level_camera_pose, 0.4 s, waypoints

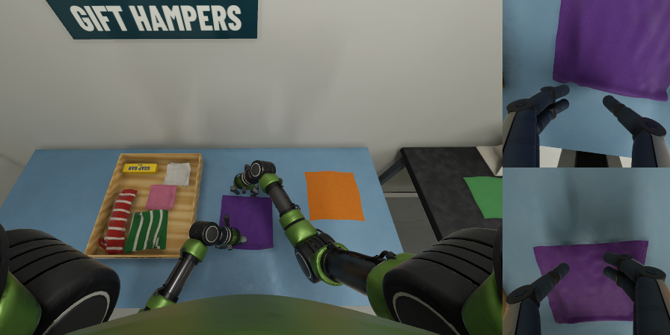R -28 907 381, 0 100 1, 100 0 -3, 48, tips 0 -33 146, 12 32 147, -12 32 147. L -80 909 158, -1 100 0, 100 1 9, 48, tips 0 33 146, 12 -32 147, -12 -32 147. Base. Head 0 60. Camera 989, 0 87 50, 100 0 0
R493727345500600501600500497048t500500500i500500500m500500500 L480727289499600500600501509048t500500500i500500500m500500500 B500500500 E500500

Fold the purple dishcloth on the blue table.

R496727345500600501600500497050t500499500i500501500m500501500 L494727292500600500600500498050t500502500i500499500m500499500
